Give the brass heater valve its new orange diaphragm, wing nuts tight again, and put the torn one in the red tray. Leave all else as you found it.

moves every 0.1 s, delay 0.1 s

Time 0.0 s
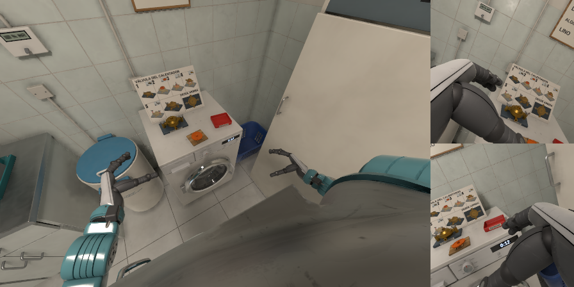C552 R564644330411541520516487598096t515488623i521606624m504606625e607591238 L441601302545533583585512449096t515512623i521394624m504394625e438613180

hold
B503501502
B512504508
B525509516
B536513523
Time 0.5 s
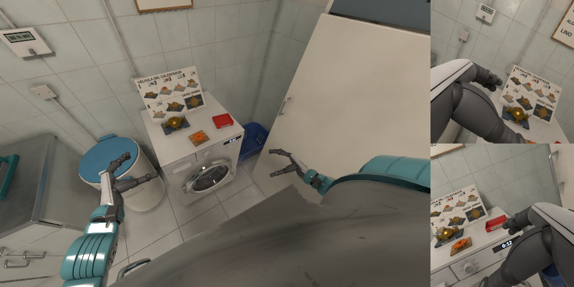C551 R564644330411540520516487598096t515488623i521606624m504606625e606591239 L441601302545533583585512449096t515512623i521394624m504394625e437613182

B545516528
B552519533
B556521536
B558521537
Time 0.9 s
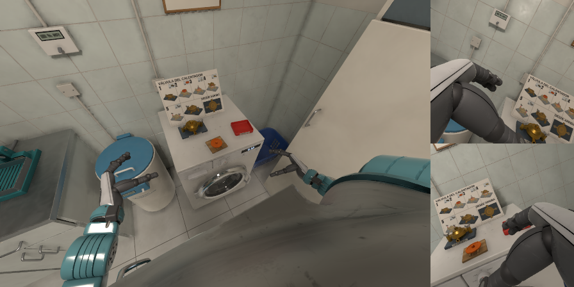C552 R564644330411541520516487598096t515488623i521606624m504606625e609591234 L441601302545533583585512449096t515512623i521394624m504394625e440613179

B557521536
B553520534
B546517530
B538514525
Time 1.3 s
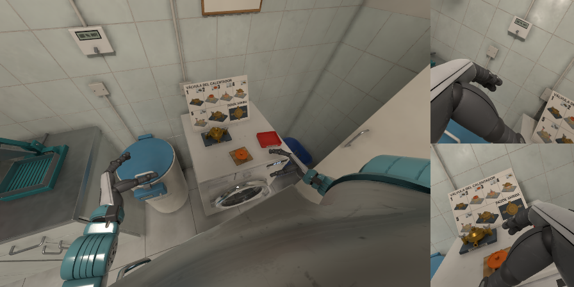C552 R564645330411541519516488598096t515488623i521606624m504606625e610591234 L441601302545533583585512449096t515512623i521394624m504394625e440613179

B528510518
B516506511
hold
hold
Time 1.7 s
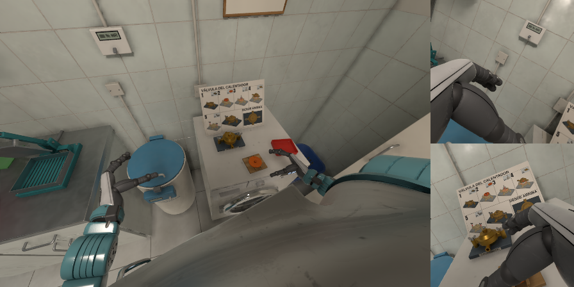C552 R564644330411541519516488598096t515488623i521606624m504606625e608591237 L441601302546533583585512449096t515512623i521394624m504394625e439613180

hold
hold
hold
hold
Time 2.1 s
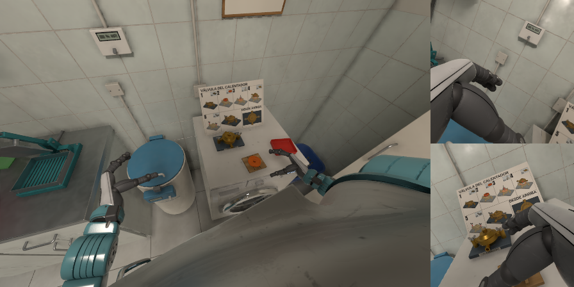C552 R564644330411541520516487598096t515488623i521606624m504606625e608591238 L441601302545533583585512449096t515512623i521394624m504394625e438613180

hold
hold
hold
hold
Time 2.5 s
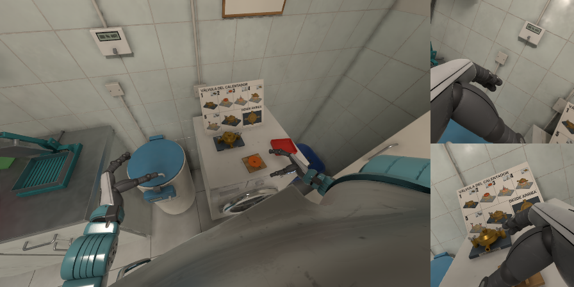C552 R564644330411541520516487598096t515488623i521606624m504606625e607591238 L441601302545533583585512449096t515512623i521394624m504394625e438613181

Rm500497500
Ri498500500m500480498
Ri496500500m500453483
Ri495500500m502445459
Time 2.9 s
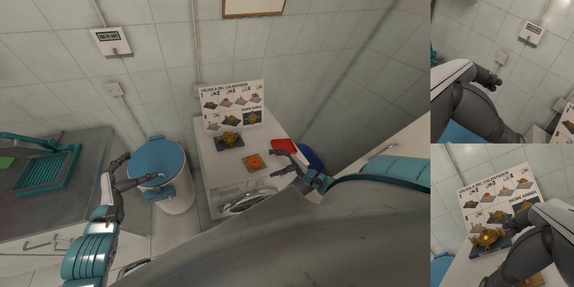C552 R564644330411541520516487598096t515488623i520606624m504592624e607591238 L441601302545533583585512449096t515512623i521394624m504394625e438613181

Rm502462454
Ri498500500m502485468
hold
Rm500499496
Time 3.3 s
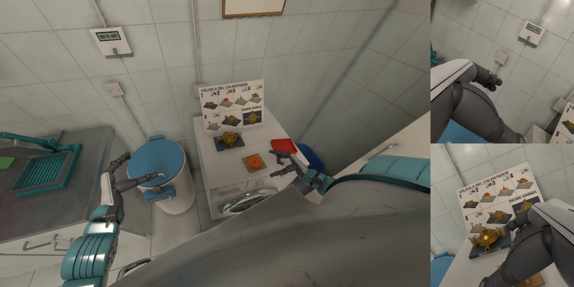C552 R564644330411541520516487598071t515488623i516605624m506544577e607591238 L441601302545533583585512449096t515512623i521394624m504394625e438613181

hold
R499500502
R497500508502501499500
R493501518504503497500e498506510
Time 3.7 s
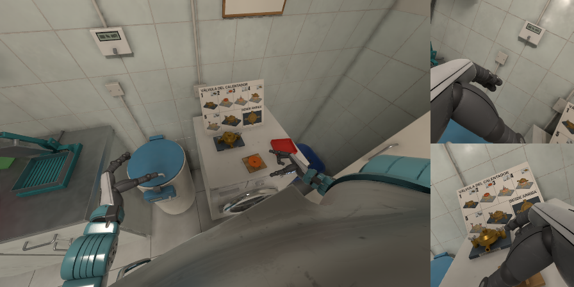C552 R564644331411541520516487598072t515488623i516605624m506543574e607591238 L441601302545533583585512449096t515512623i521394624m504394625e438613181

R489501529505505494500e497508517
R485501539506506492500e495510524
R481501546507507489500e493512530
R478502551506507486500e492512535
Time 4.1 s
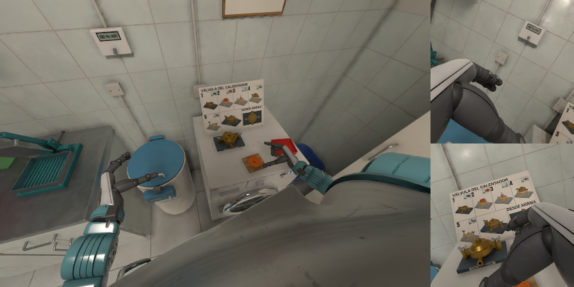C552 R559645345417547530521477595072t515488623i516605624m506543574e606595245 L441601302545533583585512449096t515512623i521394624m504394625e438613181

R476501553504507484500e491510540
R475501552501505481500
R475501547498503478500
R476500542496501475500e488500545
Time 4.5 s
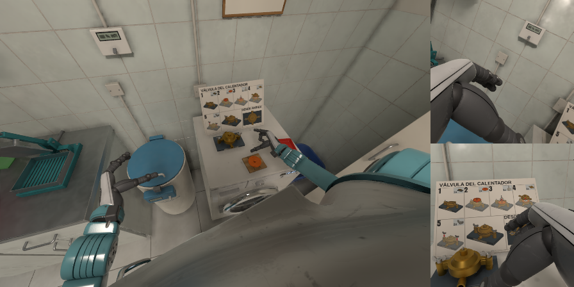C552 R549647368434564538521467592072t515488623i516606624m506543574e602599263 L441601302545533583585512449096t515512623i521394624m504394625e438613180

R478499535494497474500e488496544
R481498526491494473500e490491543
R486496519490492473500e492487540
R491494512490490475500e493486535
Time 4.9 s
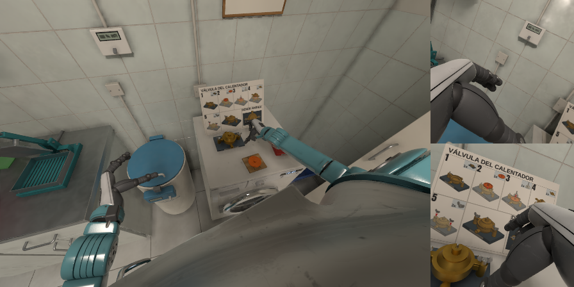C552 R541647381462588528504472596072t515488623i516606624m506543574e597597282 L441601302545533583585512449096t515512623i521394624m504394625e438613180

R496494507490489477500e494485530
R499493502491489480500e496485525
R500492500492491484500e497487520
R501493499493493488500e497490515
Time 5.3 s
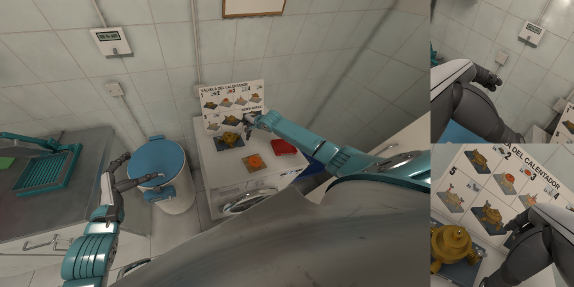C552 R540644383491599510481489597072t515488623i516606624m506543574e594590297 L441601302545533583585512449096t515512623i521394624m504394625e438613180

R501496499495495492500
R501498499498497496500
hold
hold
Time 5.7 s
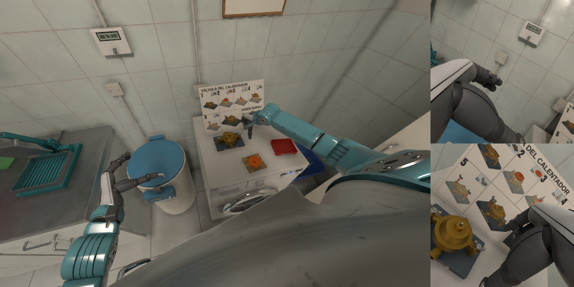C552 R541643382499600505475495597072t515488623i516606624m506543574e593588299 L441601302545533583585512449096t515512623i521394624m504394625e438613180

hold
R500512500t500503501i500498501
R500523500t500508501i500492501
R500527500t500511501i500489501
R500524500500501500500t500514503i500486503m500500499
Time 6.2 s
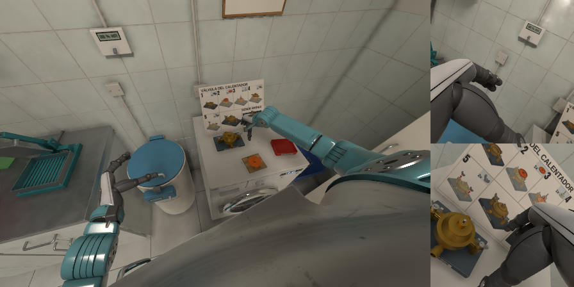C552 R541648382499600505475495597067t515491624i516602625m506543574e592590299 L441601302545533583585512449096t515512623i521394624m504394625e438613181

R500515500t500501500i500498500m501500500
Rt500503500i500495500
Rt501523500i501476499m500500498
Rt500497499i500502499m499500500
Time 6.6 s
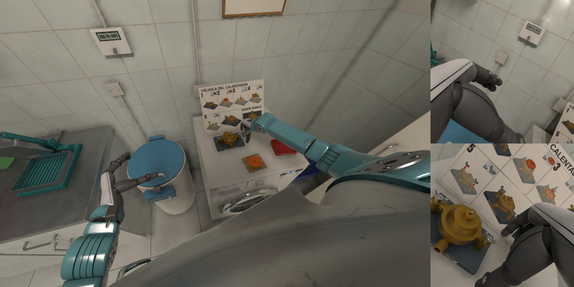C552 R541655382499600505476495597050t515501625i516590626m507543574e589592298 L441601302545533583585512449096t515512623i521394624m504394625e438613180

R500501500t499494499i499509499
R501510498500499500500t499488498i499515499m500500501
R501519496t500496499
R501522495500498500500
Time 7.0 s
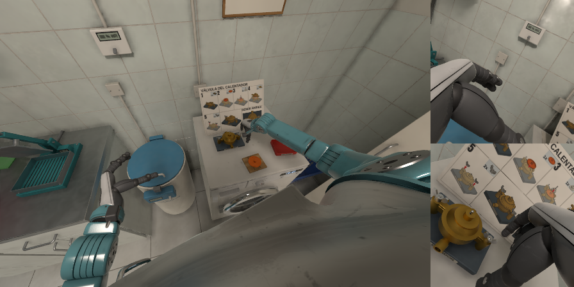C552 R541656382499600505476495597052t515501625i515593626m506543574e589593298 L441601302545533583585512449096t515512623i521394624m504394625e438613180

R501521497
R501519498
R500515500
R503508503
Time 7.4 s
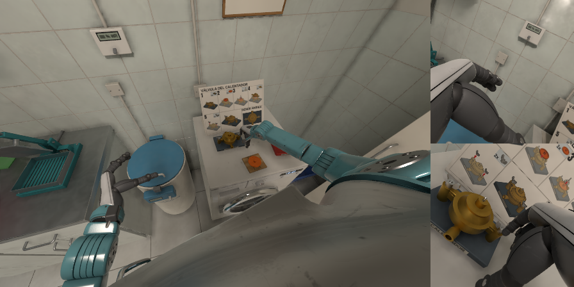C552 R542665380498600505474495596054t515500624i515594625m506543574e586595297 L441601302545533583585512449096t515512623i521394624m504394625e438613180

R505502506
R506500507
R504500508
R502500509
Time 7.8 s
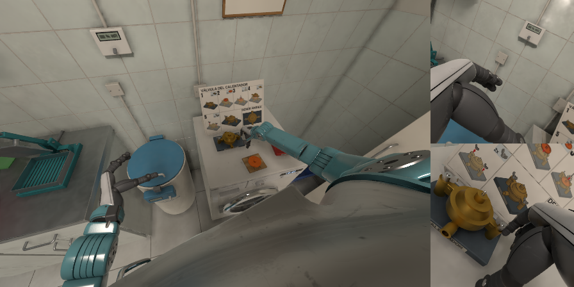C552 R543667382498600505474495596054t515500624i515594625m506543574e585595298 L441601302545533583585512449096t515512623i521394624m504394625e438613180

R498499509
R496500509
R494500509i500506499
R492500508i500507499
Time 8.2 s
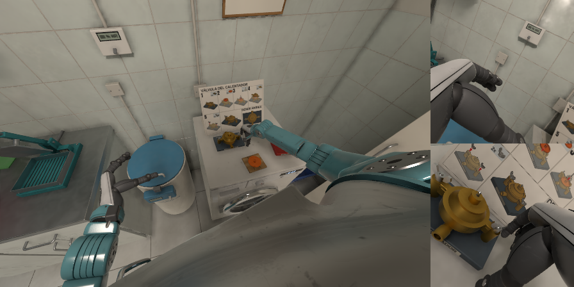C552 R543667386499600505474495596052t515500624i515589626m506543574e582595301 L441601302545533583585512449096t515512623i521394624m504394625e438613181

R490499505i500508499
R489499502i500508499
R489499500
R489499497i501503499
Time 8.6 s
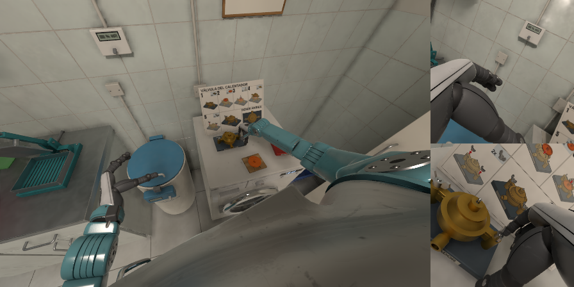C552 R540667388499600505474495596055t515500624i514596625m506543574e578595302 L441601302545533583585512449096t515512623i521394624m504394625e438613180

R490500494
R492500492i502499500
R494500491i502498501
R497500490i502496501
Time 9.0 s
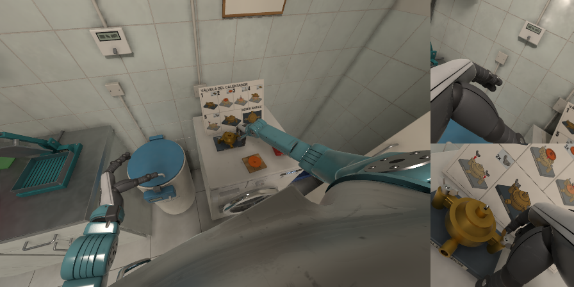C552 R537667386499600505474495596057t515500624i514599624m506543574e579597300 L441601302545533583585512449096t515512623i521394624m504394625e438613180

R499500490i502495501
R502500490i502493501
R505500491i501493501
R508500493i500493501
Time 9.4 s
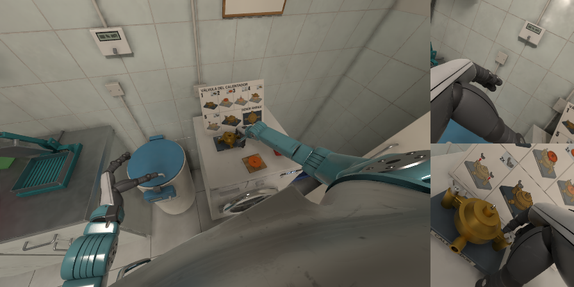C552 R536667382498600505474495596056t515500624i516598624m506543574e581597298 L441601302545533583585512449096t515512623i521394624m504394625e438613180

R510500496i499493501
R511500498
R511500500i499494501
R510500504i498496501
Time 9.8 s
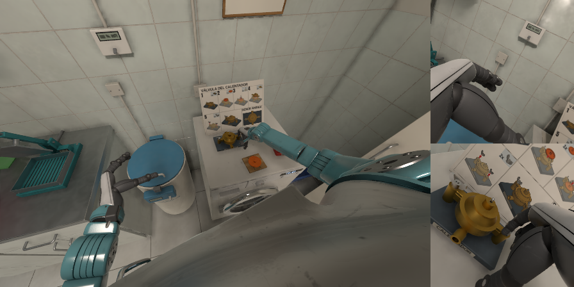C552 R540667380498600505473495596053t515500624i517593625m506543574e585596297 L441601302545533583585512449096t515512623i521394624m504394625e438613180

R510500506
R508500508i498500500
R506500510i498502499
R503499510i498504499
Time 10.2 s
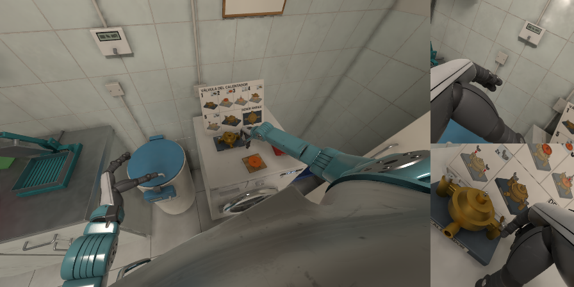C552 R543667382498600505473495596051t515500624i516588626m506543574e585595298 L441601302545533583585512449096t515512623i521394624m504394625e438613181

R500499510i498505499
R497499510i498507499
R495500509i499508499
R493500507i499509499
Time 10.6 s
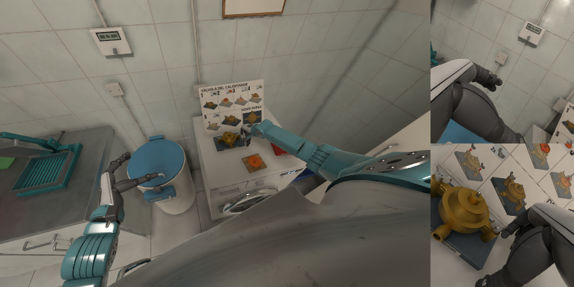C552 R543667386499600505474495596052t515500624i514589626m506543574e582595301 L441601302545533583585512449096t515512623i521394624m504394625e438613181

R491499505i500508499
R489499503i501507499
R488500500
R489500497i502504499
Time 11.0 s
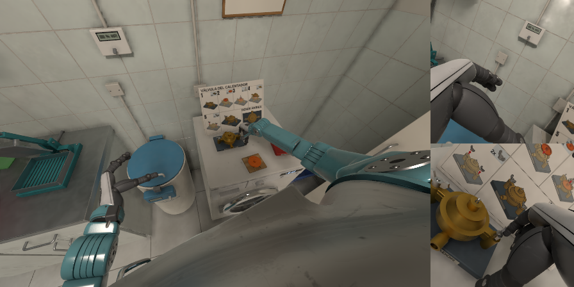C552 R540667388499600505474495596055t515500624i513596625m506543574e579595302 L441601302545533583585512449096t515512623i521394624m504394625e438613181

R489499495i502502500
R491499493i503500500
R493500491i503498501
R497501490i502495501
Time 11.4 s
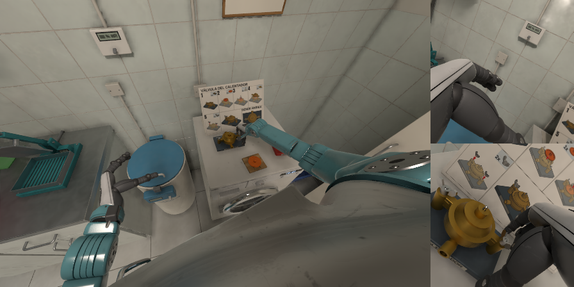C552 R537667386499600505474495596057t515500624i514600624m506543574e578596301 L441601302545533583585512449096t515512623i521394624m504394625e438613180

R499500490i502494501
R502500490i501493501
R505500491i501493501
R508500493i500493501
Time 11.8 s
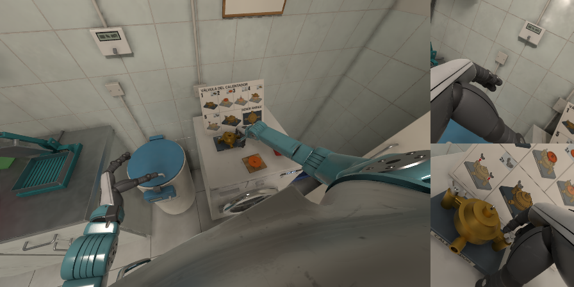C552 R537667382498600505474495596056t515500624i516598625m506543574e582597297 L441601302545533583585512449096t515512623i521394624m504394625e438613180

R509500495i500493501e510495499
R510500498i499493501e509495500
R511500501
R511500503i498496501
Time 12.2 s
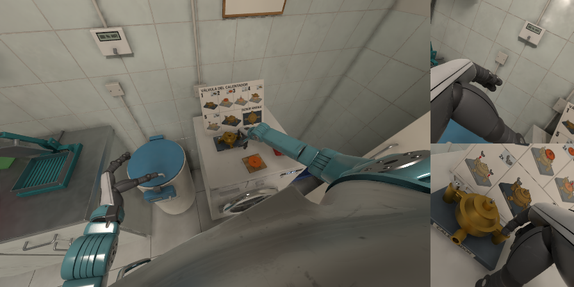C552 R539667380498600505474495596054t515500624i517593625m506543574e585596297 L441601302545533583585512449096t515512623i521394624m504394625e438613180

R510500505
R509500508i497500500
R507500510
R504499511i497503499
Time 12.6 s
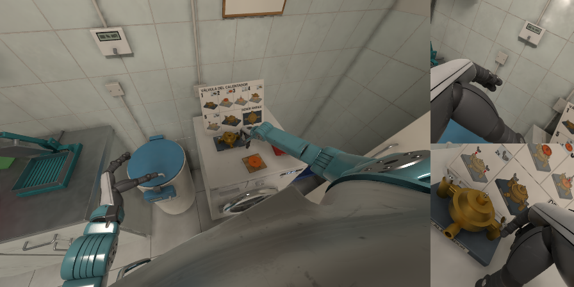C552 R543667382498600505473495596052t515500624i516589626m506543574e586595298 L441601302545533583585512449096t515512623i521394624m504394625e438613181

R501499511i498504499
R498499510i499506499
R495499509i499507499
R493500507i500508499
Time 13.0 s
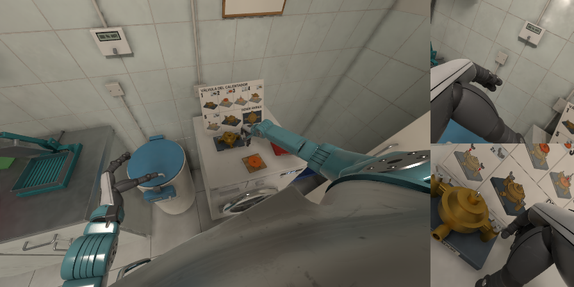C552 R543667386499600505474495596051t515500624i514588626m506543574e583594301 L441601302545533583585512449096t515512623i521394624m504394625e438613181

R491500506i500509498
R489500503i501508498
R488499500
R489499498
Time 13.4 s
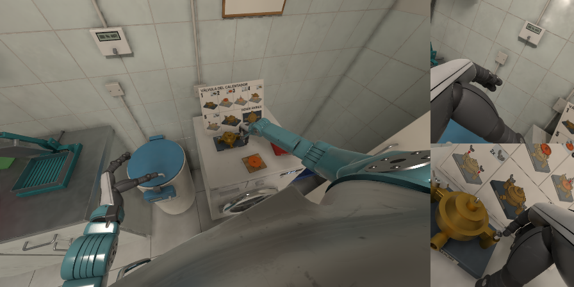C552 R541667388499600505474495596055t515500624i513595625m506543574e580594302 L441601302545533583585512449096t515512623i521394624m504394625e438613181

R490499496i502502500
R491500493
R492500491i503499501
R495500490i503497502
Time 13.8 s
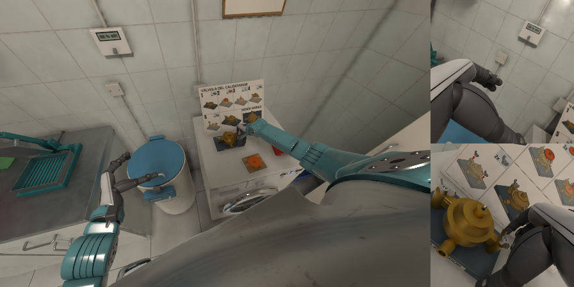C552 R537667386499600505474495596057t515500624i514599624m506543574e579596301 L441601302545533583585512449096t515512623i521394624m504394625e438613180

R498500490i503495502
R499500493i502493502
Ri501493502
Ri500493501
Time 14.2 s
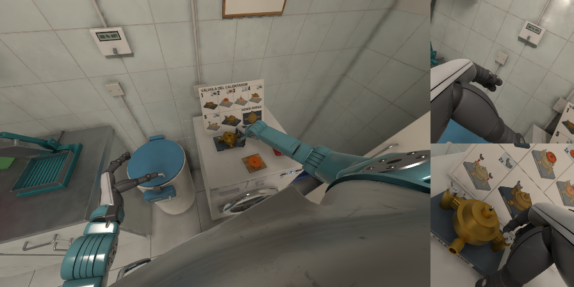C552 R536667383498600505474495596057t515500624i516599625m506543574e581597299 L441601302545533583585512449096t515512623i521394624m504394625e438613180

Ri500493501
Ri499493501
hold
Ri499495500
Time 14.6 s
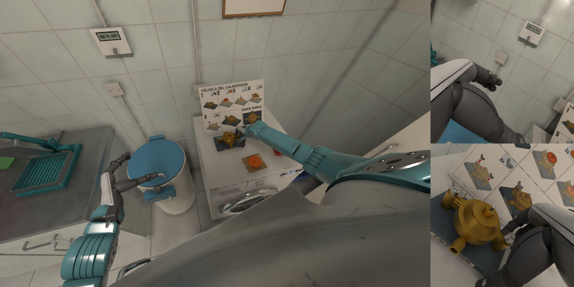C552 R536667383498600505474495596054t515500624i516595626m506543574e581597299 L441601302545533583585512449096t515512623i521394624m504394625e438613180

hold
Ri499496500
Ri499497500
hold
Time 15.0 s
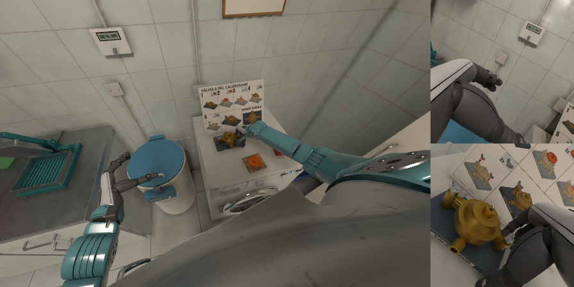C552 R536667383499600505474495596054t515500624i515593626m506543574e581597299 L441601302545533583585512449096t515512623i521394624m504394625e438613180

hold
R503500496i499498500
R505500493
R507500493
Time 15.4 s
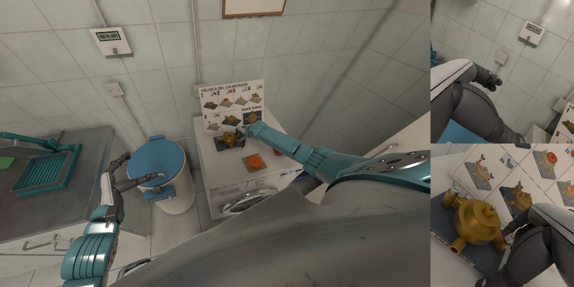C552 R537667382499600505474495596054t515500624i515594625m506543574e582597298 L441601302545533583585512449096t515512623i521394624m504394625e438613180

R508500495
R510500497
R511500499
R511500502
